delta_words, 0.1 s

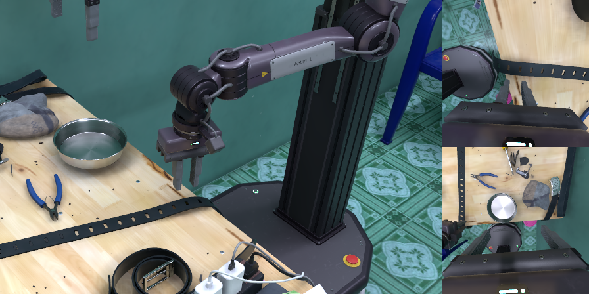R -228 568 1160, 0 100 0, -69 0 73, 110. L 9 801 988, -1 100 -1, -90 -1 -44, 24. Camera 841, 6 58 81, 100 -10 0

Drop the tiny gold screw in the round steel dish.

R down 1 tipaway 0 L down 3
